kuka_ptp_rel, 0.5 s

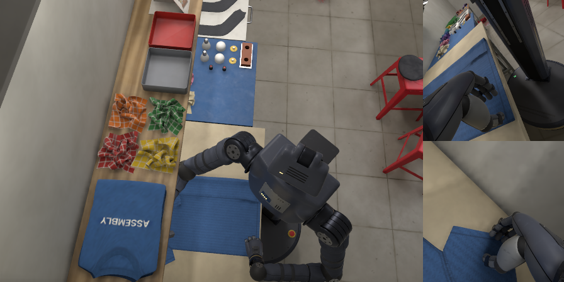R joints 31 29 -30 70 61 -57 -41, 602 -218 30, 1 1 -100, 67 74 2, 37, tips 15 21 124, 21 73 126, 4 73 125, -13 73 122, -28 76 109. L joints 6 28 -41 113 65 -96 -85, 238 80 30, -4 -3 -100, 73 68 -5, 35, tips 15 -22 124, 21 -71 125, 4 -72 126, -12 -72 122, -28 -74 109. Torso joints 751. Base. Camera 541 49 1784, -29 -27 -92, -70 72 1

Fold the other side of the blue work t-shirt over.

R: PTP_REL {A1 0.47, A2 -1.09, A3 -0.14, A4 -3.35, A5 0.99, A6 1.06, A7 -3.00}
L: PTP_REL {A1 -0.80, A2 -0.61, A3 0.16, A4 -2.12, A5 -1.13, A6 0.84, A7 -2.10}
L: GRIP(35.0)
